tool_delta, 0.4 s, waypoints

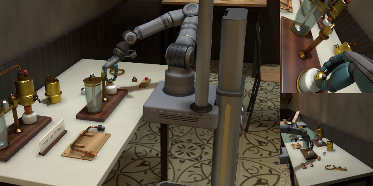R -154 642 1636, 0 100 0, -93 0 -36, 18, tips 13 23 105, 20 54 105, 5 54 106. Base. Camera 733, -1 40 92, 100 3 0

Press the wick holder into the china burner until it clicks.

R499501501500500500482t502515495i499495498m500494497 B501501500
